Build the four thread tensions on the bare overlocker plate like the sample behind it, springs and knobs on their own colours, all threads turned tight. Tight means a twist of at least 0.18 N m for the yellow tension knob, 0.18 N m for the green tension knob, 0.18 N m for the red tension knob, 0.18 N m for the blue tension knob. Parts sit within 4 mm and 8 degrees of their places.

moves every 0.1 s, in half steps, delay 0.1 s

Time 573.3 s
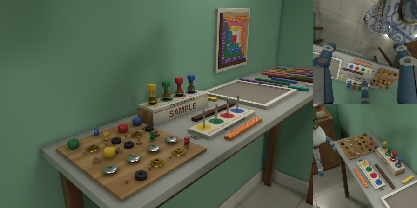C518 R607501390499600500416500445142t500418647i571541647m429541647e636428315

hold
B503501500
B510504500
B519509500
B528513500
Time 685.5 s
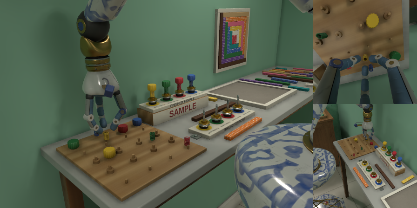C518 R465566405500600500401500510024t500480647i517510647m483510647e519458366

R497518501
R499518502
R500514500
R501510498t500503500i497498500m502498500
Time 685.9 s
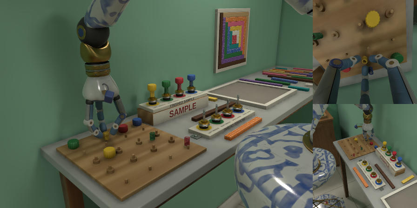C518 R464570406500600500401500510024t500480647i517510647m483510647e518460367

R500506500t500505500i495497500m504497500
R500504500t500505500m504497500
Rt500505500i495497500m505497500
Rt500505500i495497500m505497500
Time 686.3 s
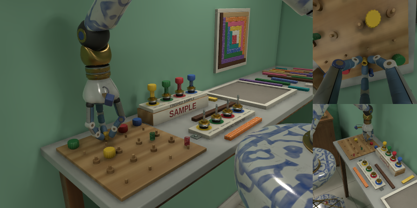C518 R464571405500600500401500510014t500485647i513508647m487508647e517460367

Rt500505500i495497500m505497500
Rt500502499i496498498m504498498
R502498501t500504497i494496495m506496495
R502490501
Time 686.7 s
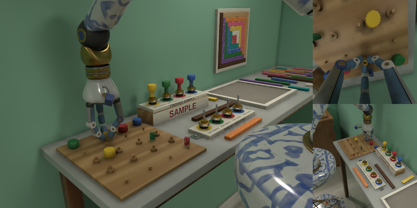C518 R464571405500600500401500510010t500487647i511507648m489507648e518460367

R504474501i494497497m505497497
R521446504500496500500
R544428510500492500500
R575434517500488500500
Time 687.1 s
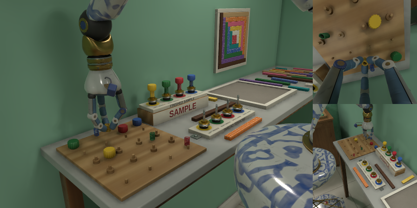C518 R467564406500600500400500508010t500487646i511507647m488506646e520457367

R599456520498486499500
R613478522499484497500
R616492524499484497500
R616500524498484499500
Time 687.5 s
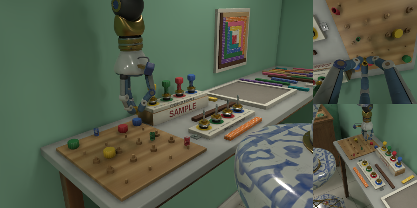C518 R487556410500600500400500498010t500487646i511507647m488506646e534445367

R616500524498484499500
R617500523499484497500i495496497
R615500521499484497500
R610500523499484497500
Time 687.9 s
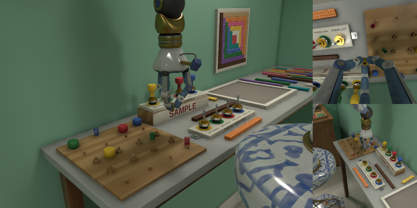C518 R512556415500600500401500487010t500487646i511507647m488506646e547438368

R601500521500484500500
R574500515500488500500
R542498509501492498500
R517500504499496497500
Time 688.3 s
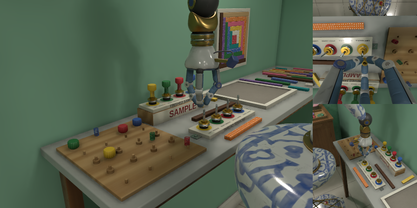C518 R530556418499600500403499477010t500487646i511506647m488506646e557434369

R504500501
hold
hold
R500500500
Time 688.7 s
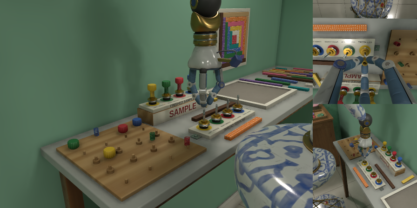C518 R531556418500600500403500476010t500487646i511506647m488506646e558434369

R500504500
R501506498
R501506498
R500504500
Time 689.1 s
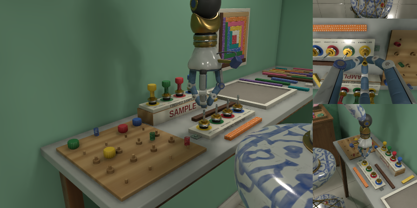C518 R531556418500600500403500476010t500487646i511506647m488506646e557434369

R500504500
R500506500e491502499
R500506500
hold
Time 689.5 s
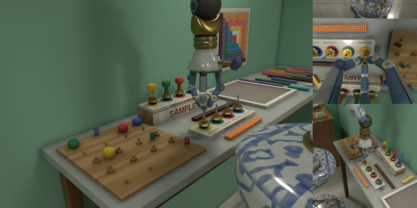C518 R531558418500600500403500476010t500487646i511506647m488506646e557435370

hold
hold
R500508500
R500518500
R500524500
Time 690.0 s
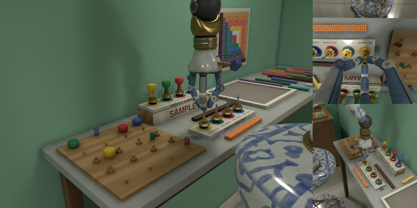C518 R531558418500600500403500476010t500487646i511506647m488506646e556435370

R500526500
R500522500
R502516501t500503499i496497498m504498499
R502510501t500501499i499499499m501499499
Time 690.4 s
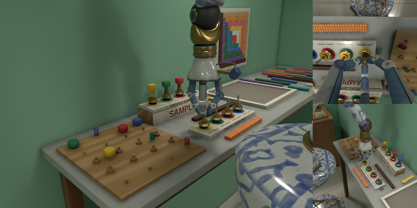C518 R531563418500600500403500476010t500487646i511506647m488506646e553437373

Rt500499500i501500500m499500500
Rt500499500i501501500m499501500
R501500498t500498500i502501500m498501500
Rt500498500i502501500m498501500
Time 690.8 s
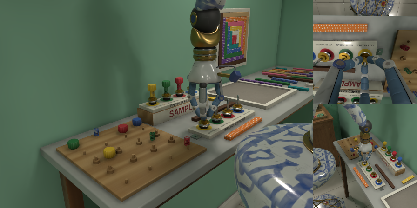C518 R531565418500600500403500476012t500486647i512507647m487507647e553438374

R500500500t500495500i505503500m496503500
hold
hold
R500488500
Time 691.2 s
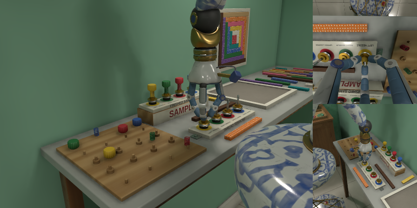C518 R531565418500600500403500476021t500481647i516509647m484509647e553438374

R498474499
R493460496
R483456493
R459468482
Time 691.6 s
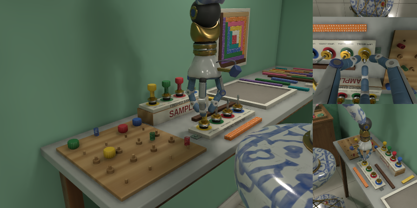C518 R531560418500600500403500476023t500480647i518510647m483510647e555436371

R437486472
R425498465
R421502464
R421502464
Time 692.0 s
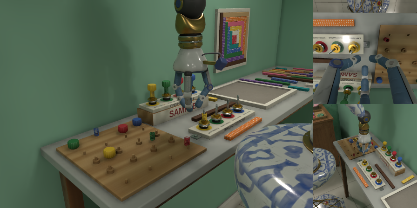C518 R519556413501600500403501476024t500480647i518510647m483510647e552435367

R420508466
R422526465
R428546467
R449548476
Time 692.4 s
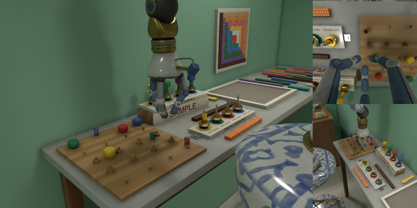C518 R503559406501600500403501476024t500480647i518510647m483510647e544439366

R472536488e467520500
R489516495
R497504498
hold
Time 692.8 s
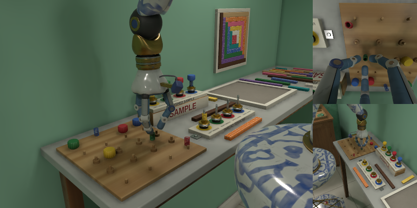C518 R495566403501600500403501476024t500480647i518510647m483510647e536443367

hold
hold
R500506500
R500514500
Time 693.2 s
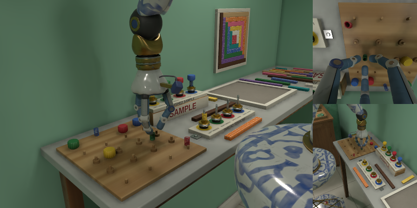C518 R495566402500600500403500476024t500480647i518510647m483510647e536443367

R500518500
R500518500
R500514500
R500510500t500503500i497498500m503498500
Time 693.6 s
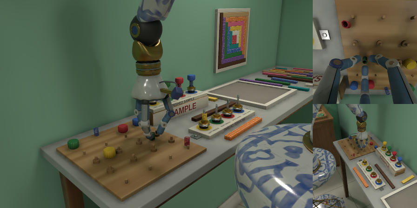C518 R495570402500600500403500476024t500480647i518510647m483510647e535445368

R500506500t500505500i495497500m505497500
R500504500t500505500
Rt500505500i495497500m505497500
Rt500505500i495497500m505497500
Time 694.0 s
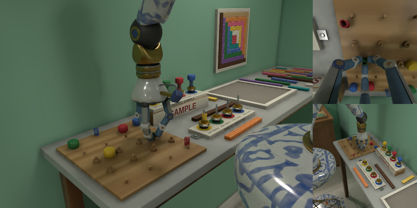C518 R495571402500600500403500476014t500485647i513508647m487508647e534446369

Rt500505500i495497499m505497499
Rt500502498i496497497m504497497
Rt500504497i493496495m507496495
R502490501i494496496m506496496
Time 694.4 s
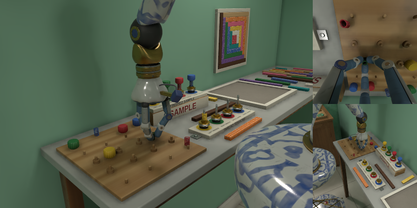C518 R495571402500600500403500476010t500487647i511506647m489506647e534446369

R507474504i495497497
R528446516
R551426529
R572434540
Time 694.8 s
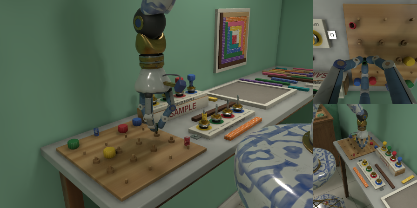C518 R499564405500600500403500476009t500487647i511506646m489506647e538443367

R586456548
R592480554
R593492555
R593500555
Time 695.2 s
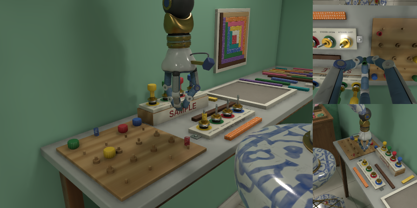C518 R516556415500600500403500476009t500487647i511506646m489506647e550436368

R593500552
R591500551
R582500547
R559500534
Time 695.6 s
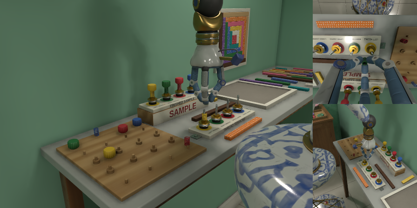C518 R535556425500600500403500476009t500487647i511506646m489506647e557435372

R533500519
R513500509
R503500502
hold
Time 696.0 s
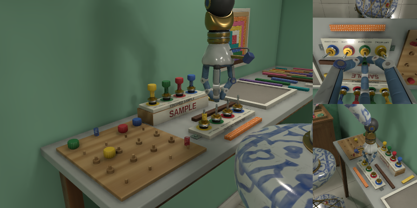C518 R542556429500600500403500476009t500487647i511506646m489506647e560436374

hold
Rm504496498
R500502500
R500506500
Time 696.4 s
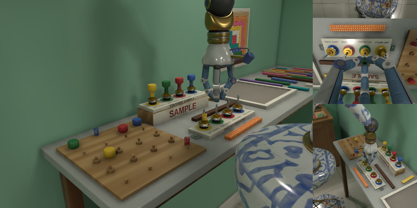C518 R542556429500600500403500476010t500487647i511506646m489506647e560436374

R500506500
R500506500
R500504500t500505498i496496498m505497497
R500504500
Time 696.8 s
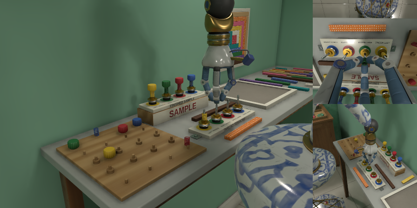C518 R542557429500600500403500476010t500487647i511506646m489506647e560436375

R500504500
R500504500
hold
hold
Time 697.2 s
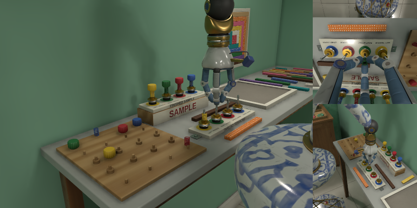C518 R542558429500600500403500476010t500487647i512506647m489506647e559436375

hold
R500508500
R500516500
R500524500e485510512
R500526500
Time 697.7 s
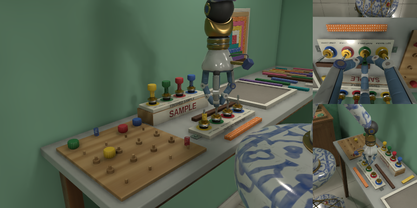C518 R542560429500600500403500476010t500487647i512506647m489506647e559437377

R501524498
R501516498t500504498i496498498m503497498
R500510500t500501499i499499499m501499499
Rt500499500i501500500m499500500
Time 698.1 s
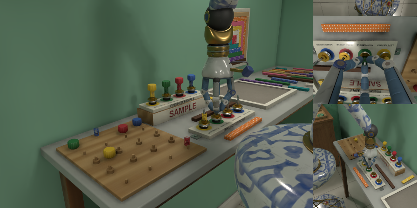C518 R542565429500600500403500476010t500487647i512506647m489506647e556439379

Rt500499500i501500500m499501500
Rt500498500i502501500m498501500
Rt500497500i502501500m498501500
Rt500495500i505503500m495503500
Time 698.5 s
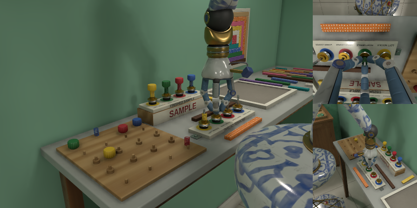C518 R542565429500600500403500476014t500485647i513507647m487507647e556439379

hold
Ri503502500
R500498500i501501500
R500488500
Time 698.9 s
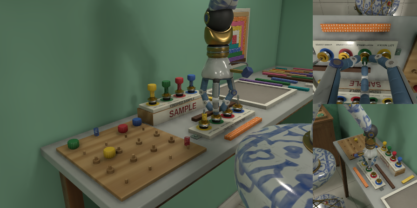C518 R542565429500600500403500476023t500480647i517509647m483510647e556439379

R501476498
R498462496500502500500
R493456488500506500500
R476468467500516500500
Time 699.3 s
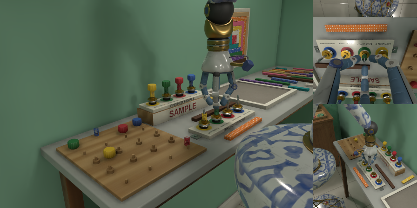C518 R541559428500600500403500477024t500480647i517510647m483510647e558437376

R459486442500528500500
R442498421500534500500
R437500407500536500500
R434502404500536500500
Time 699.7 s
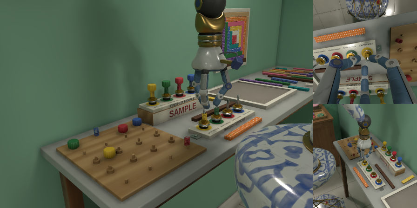C518 R532556415500600501400500496024t500480647i517510647m483510647e558434368

R435508406497536501500
R442528418497534501500
R454546436499530502500
R473546461500520500500
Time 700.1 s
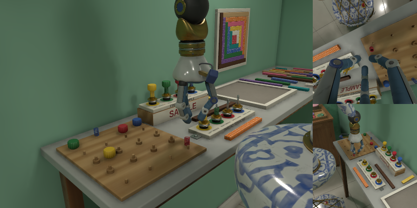C518 R518562396501600500403501523024t500480647i517510647m483510647e551434360

R489534483500510500500
R498518496
hold
hold
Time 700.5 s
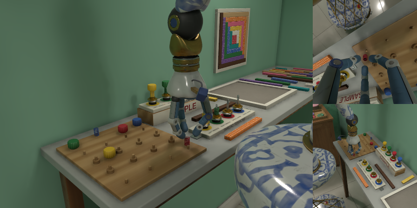C518 R517566394501600500404501528024t500480647i517510647m483510647e547436361

hold
R499506502
R499512502
R499518502
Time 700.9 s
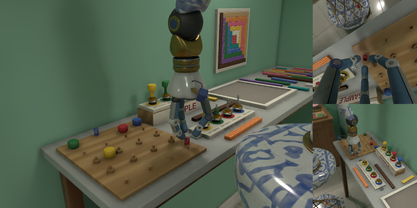C518 R517567394501600500404501528024t500480647i517510647m483510647e547436361

R500518500
R500514500
R500510500t500503500i497499500m503499500
R500506500t500505500i495498500m505498500
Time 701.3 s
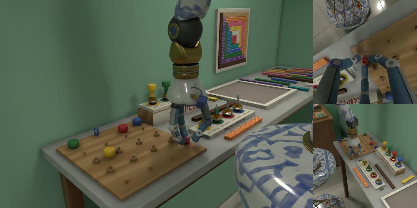C518 R517570394501600500404501528024t500480647i517510647m483510647e544438363

R500504500t500505500i495497500m505497500
Rt500505500i495497500m505497500
Rt500505500i495497500m505497500
Rt500505500i495497500m505497500
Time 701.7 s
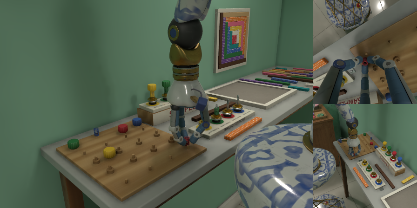C518 R517571394501600500404501528012t500486647i512507647m488507647e544438364

Rt500502499i496498498m504498498
Rt500504497i493496495m506496495
R502496501
R503488502
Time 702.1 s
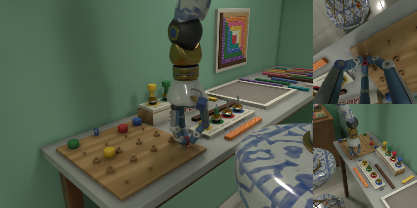C518 R517571394501600500404501528009t500487647i511506647m489506647e544438364

R511474512499494502500i494497497m506498498
R523464527499488502500
R539458550500482500500e538484501
R551456568501478498500
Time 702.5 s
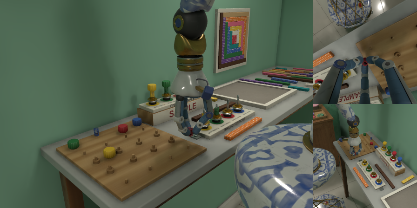C518 R520565398500600500402500522009t500487646i511506647m489506647e549436363

R559456578500476500500
R562460580498476499500
R562472580501476498500
R562486580501476498500
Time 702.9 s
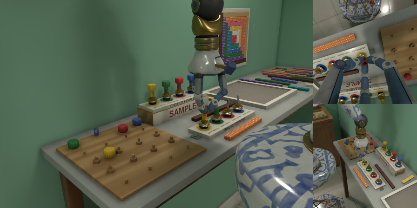C518 R532557414500600499400500505009t500487646i511506647m489506647e557433366

R562494580501476498500
R562498580500476500500
R560500576500476500500
R554500570501476498500
